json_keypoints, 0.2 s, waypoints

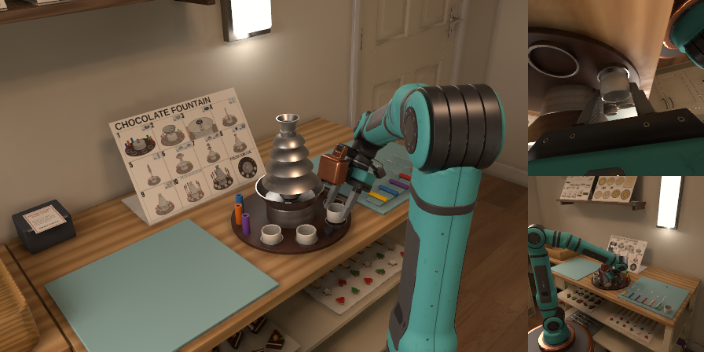R 385 -260 55, 15 55 -82, -97 26 0, 49. Camera -136 676 729, 56 -69 -47, -79 -61 -5
{"arm": {"points": [367.2, -326.2, 153.0, 418.0, -268.7, 54.5, 351.5, -251.0, 54.7]}}

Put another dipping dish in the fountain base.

{"arm": {"points": [366.9, -326.0, 139.8, 412.9, -267.3, 41.3, 356.2, -252.1, 41.3]}}
